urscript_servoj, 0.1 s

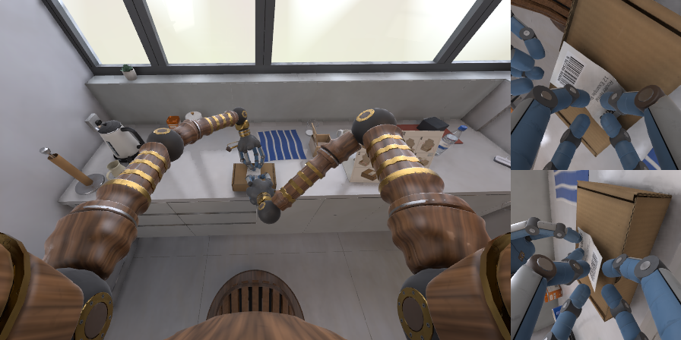R joints 17 87 -137 127 3 -89 -6, 599 -8 114, 83 14 -53, -50 62 -61, 29, tips 0 -24 179, 24 0 179, 0 25 179, -24 0 179. L joints 12 75 -98 47 115 -89 -73, 715 2 95, -48 -28 -83, 16 90 -40, 26, tips 0 21 178, 24 0 179, 0 -25 179, -22 1 178. Torso joints 390. Base. Head 0 52. Camera 108 1 829, 62 0 -78, 0 -100 0
servoj([0.2991, 1.5180, -2.3978, 2.2246, 0.0519, -1.5525, -0.1121]) # right
rq_move(217) # right
set_thumb([0.000, -0.024, 0.179]) # right
set_index([0.024, 0.000, 0.179]) # right
set_middle([0.000, 0.025, 0.179]) # right
set_ring([-0.024, 0.000, 0.179]) # right
servoj([0.2063, 1.3086, -1.7057, 0.8276, 2.0057, -1.5491, -1.2671]) # left
rq_move(221) # left
set_thumb([0.000, 0.021, 0.178]) # left
set_index([0.024, 0.000, 0.179]) # left
set_middle([0.000, -0.025, 0.179]) # left
set_ring([-0.022, 0.001, 0.178]) # left
set_torso([0.390])
set_base([0.000, 0.000, 0.0000])
set_head([-0.0005, 0.9002])

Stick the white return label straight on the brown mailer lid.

servoj([0.4114, 1.5735, -2.4199, 2.2491, -0.0397, -1.3368, -0.2145]) # right
rq_move(218) # right
set_middle([0.000, 0.024, 0.179]) # right
set_ring([-0.023, 0.000, 0.179]) # right
servoj([0.1957, 1.2895, -1.7104, 0.8002, 2.0016, -1.5429, -1.2852]) # left
rq_move(183) # left
set_thumb([0.000, 0.050, 0.187]) # left
set_ring([-0.055, 0.006, 0.187]) # left
set_torso([0.389])
